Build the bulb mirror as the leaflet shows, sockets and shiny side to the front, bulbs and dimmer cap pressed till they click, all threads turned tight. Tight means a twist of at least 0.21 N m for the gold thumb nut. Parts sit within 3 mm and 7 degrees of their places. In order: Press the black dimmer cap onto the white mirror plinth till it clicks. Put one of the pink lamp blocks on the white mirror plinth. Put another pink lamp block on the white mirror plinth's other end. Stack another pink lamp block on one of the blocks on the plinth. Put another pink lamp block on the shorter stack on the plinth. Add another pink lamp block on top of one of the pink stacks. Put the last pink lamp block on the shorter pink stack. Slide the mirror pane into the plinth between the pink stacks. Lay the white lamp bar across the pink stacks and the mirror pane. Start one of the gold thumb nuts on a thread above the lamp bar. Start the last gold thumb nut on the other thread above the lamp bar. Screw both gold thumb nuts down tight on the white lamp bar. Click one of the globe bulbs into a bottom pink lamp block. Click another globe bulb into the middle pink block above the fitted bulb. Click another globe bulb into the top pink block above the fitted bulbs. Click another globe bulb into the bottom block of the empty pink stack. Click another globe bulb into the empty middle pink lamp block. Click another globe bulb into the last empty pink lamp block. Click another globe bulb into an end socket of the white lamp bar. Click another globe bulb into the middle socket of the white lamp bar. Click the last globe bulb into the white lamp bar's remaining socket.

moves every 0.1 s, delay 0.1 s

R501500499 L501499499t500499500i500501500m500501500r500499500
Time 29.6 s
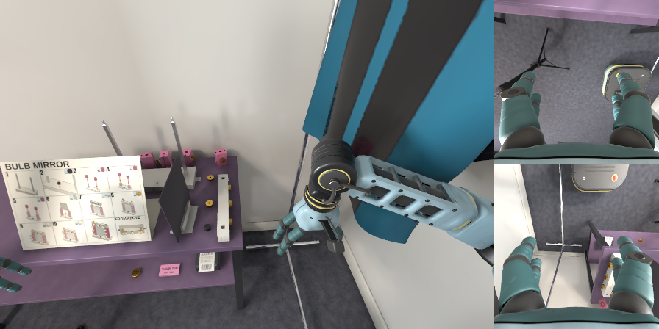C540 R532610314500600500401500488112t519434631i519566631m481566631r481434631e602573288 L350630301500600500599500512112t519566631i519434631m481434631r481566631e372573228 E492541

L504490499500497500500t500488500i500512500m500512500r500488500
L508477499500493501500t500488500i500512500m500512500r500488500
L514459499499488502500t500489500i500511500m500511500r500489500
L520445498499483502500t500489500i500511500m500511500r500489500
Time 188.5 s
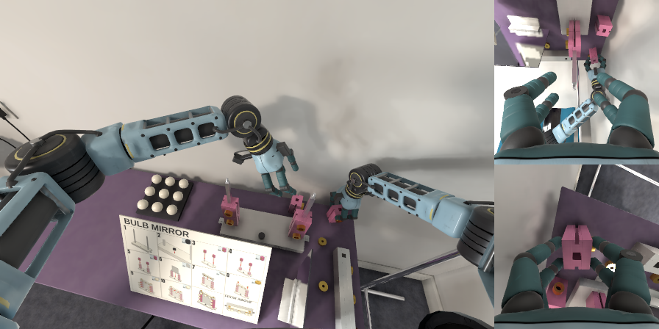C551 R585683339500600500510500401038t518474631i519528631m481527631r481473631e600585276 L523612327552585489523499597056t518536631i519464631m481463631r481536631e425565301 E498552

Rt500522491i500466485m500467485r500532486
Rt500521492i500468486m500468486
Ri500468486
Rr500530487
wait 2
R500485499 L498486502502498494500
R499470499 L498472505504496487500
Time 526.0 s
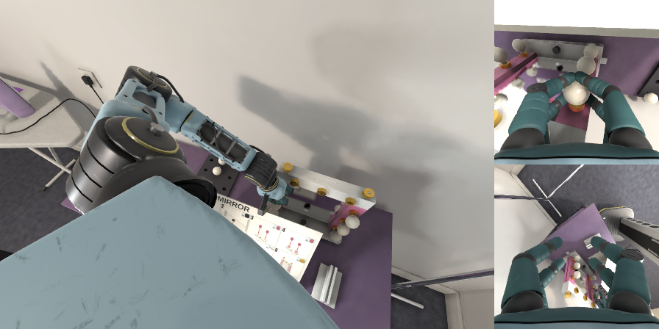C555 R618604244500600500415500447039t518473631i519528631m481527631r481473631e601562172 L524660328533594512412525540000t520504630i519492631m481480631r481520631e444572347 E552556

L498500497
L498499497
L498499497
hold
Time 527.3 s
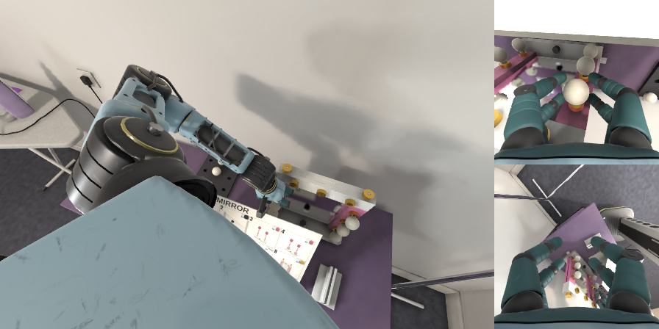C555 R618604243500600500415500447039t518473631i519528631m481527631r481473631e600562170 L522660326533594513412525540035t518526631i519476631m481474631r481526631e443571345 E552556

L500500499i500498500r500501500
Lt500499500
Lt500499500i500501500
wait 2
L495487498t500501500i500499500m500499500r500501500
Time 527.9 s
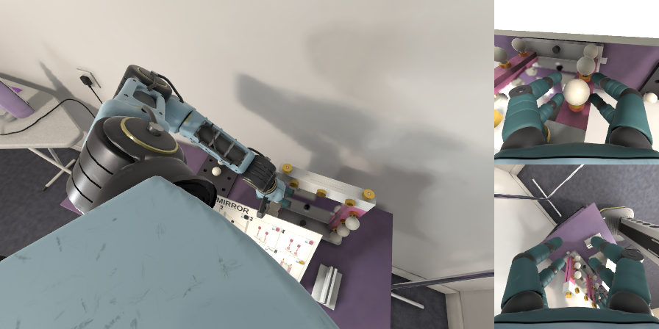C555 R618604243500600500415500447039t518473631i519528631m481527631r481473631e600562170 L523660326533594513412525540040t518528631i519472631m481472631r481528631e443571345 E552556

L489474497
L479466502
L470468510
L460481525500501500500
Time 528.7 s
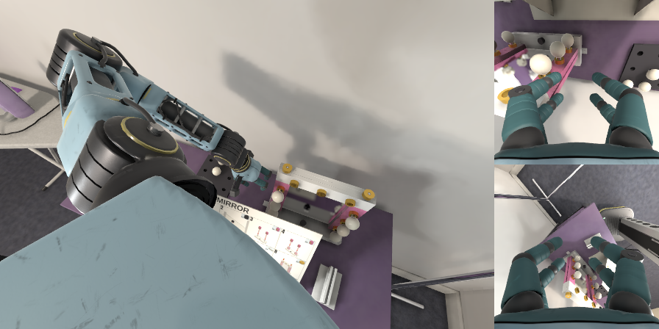C555 R618604244500600500415500447039t518473631i519528631m481527631r481473631e601562170 L503651340534593513413526541042t518529631i519471631m481471631r481529631e426553341 E552556

L458535551505505499500
L462539550507504500500
L465542550508502502500
L471546548510498505500
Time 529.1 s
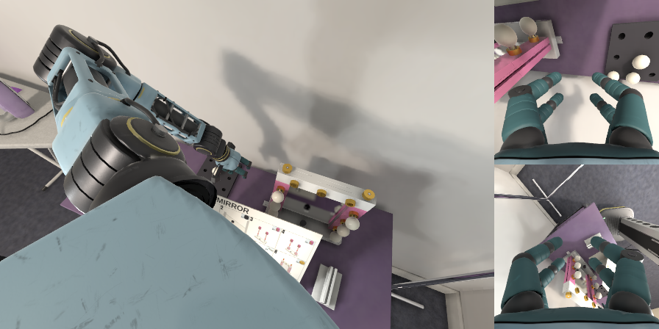C555 R618604244500600500415500447039t518473631i519528631m481527631r481473631e600562170 L489664358536592516415524548042t518529631i519471631m481471631r481529631e424551339 E552556

L477549547512495507500
L484550542514491509500
L490548538515490509500
L495540529513490508500
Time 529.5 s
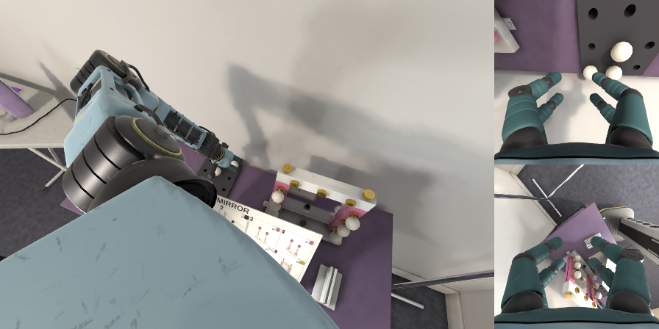C555 R618604243500600500415500447039t518473631i519528631m481527631r481473631e601562170 L482679373529592528412513546042t518529631i519471631m481471631r481529631e431562341 E552556

L498530521511491506500
L500517511507494504500
hold
hold
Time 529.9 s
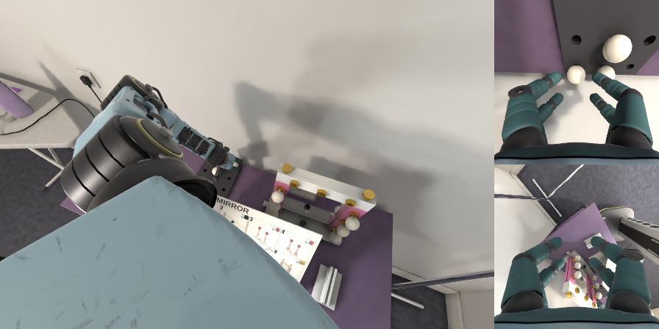C555 R618604243500600499415500447039t518473631i519528631m481527631r481473631e600562170 L480691382518589542407501538042t518529631i519471631m481471631r481529631e437575341 E552556

hold
hold
hold
L501499499e504499502
L502499499
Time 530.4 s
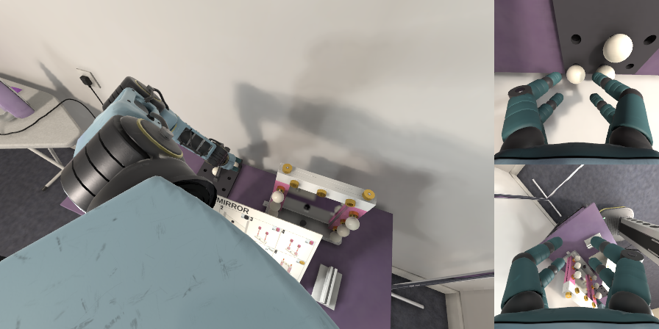C555 R618604243500600499415500447039t518473631i519528631m481527631r481473631e600562170 L480691382517589543407500537042t518529631i519471631m481471631r481529631e438576341 E552556

L501499499
hold
hold
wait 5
L501508504
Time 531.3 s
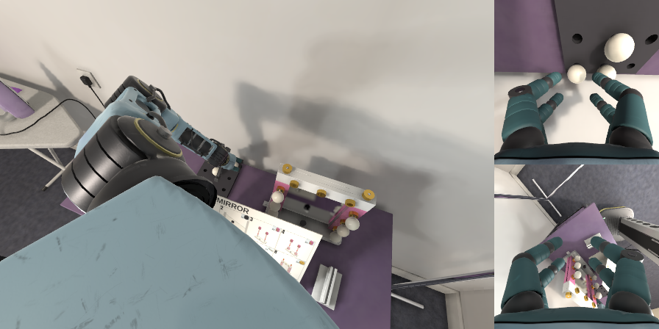C555 R618604243500600499415500447039t518473631i519528631m481527631r481473631e600562170 L481691382517589543407500537042t518529631i519471631m481471631r481529631e439575341 E552556

L503517508
L504524511501499500500
L505525512
L504523511
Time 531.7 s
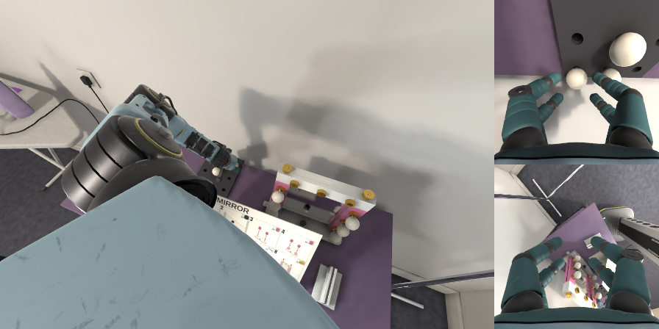C555 R618604243500600499415500447039t518473631i519528631m481527631r481473631e600562170 L482697385517588543407500537042t518529631i519471631m481471631r481529631e442580340 E552556

L504520510
L502512506
hold
hold
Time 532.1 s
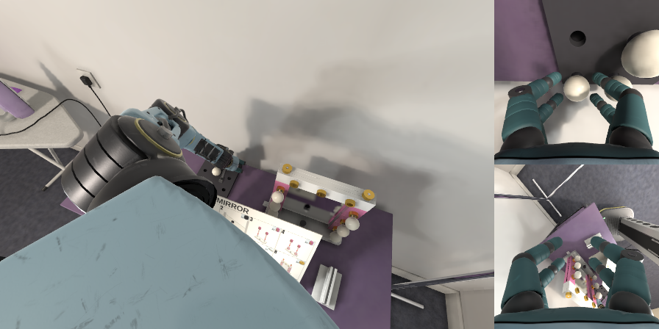C555 R618604243500600499415500447039t518473631i519528631m481527631r481473631e600562170 L483704389517588544407500537042t518529631i519471631m481471631r481529631e449588338 E552556

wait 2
L500500499
Lt500495500i500504500m500505500r500495500
hold
Lt500495500i500504500
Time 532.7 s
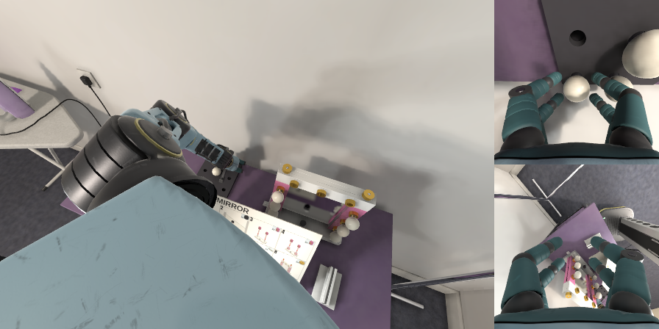C555 R618604243500600499415500447039t518473631i519528631m481527631r481473631e600562170 L483704389517588544407500536038t518527631i519472631m481473631r481527631e450588338 E552556

Lt500495500i500504500m500505500r500495500
Lt500495500i500504500
Lt500495500i500504500m500504500r500496500
Lt500495500i500504500m500504500r500496500
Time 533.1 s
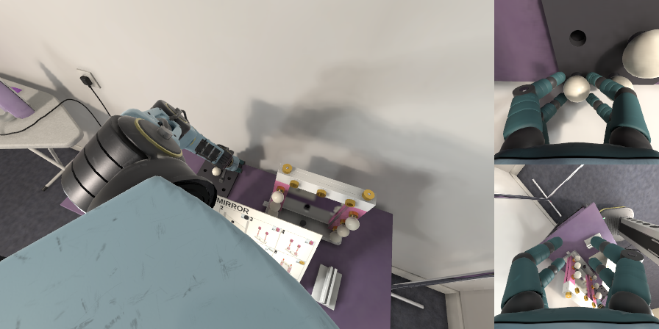C555 R618604243500600499415500447039t518473631i519528631m481527631r481473631e600562170 L483704389517588544407500536027t518521631i519477631m481478631r481522631e450588338 E552556

Lt500495500i500504500m500504500r500496500
Lt500495500i500504500m500504500r500496500
Lt501500500i500504500m500501500r500496500
Lt500501500i500504500m500499500r500496500
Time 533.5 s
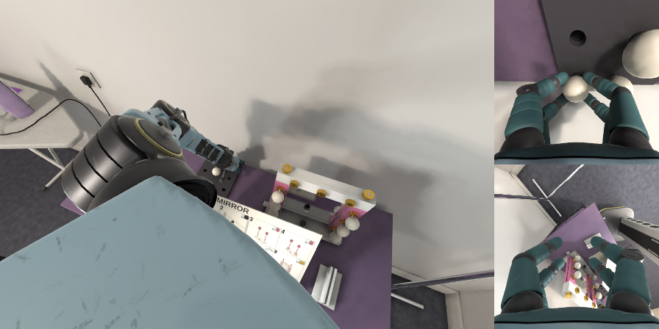C555 R618604243500600499415500447039t518473631i519528631m481527631r481473631e600562170 L483704389517588544407500536018t518516631i519481631m481481631r481518631e450588338 E552556

Li500499500r500498500
Lt500495498i500505498m500507498r500495498
Lt500490497i500511496m500513496r500489496
Lt500488496i500516494m500518494r500484494
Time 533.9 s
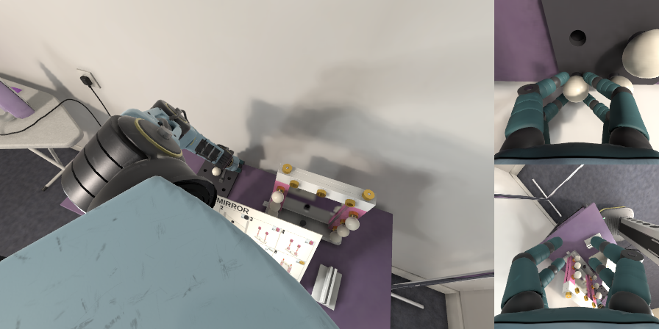C555 R618604243500600499415500447039t518473631i519528631m481527631r481473631e600562170 L483704389517588544407500536018t519516631i519482631m481481631r481516631e450588338 E552556

Lm500516494
Lr500486494
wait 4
L498499499
hold
hold
hold
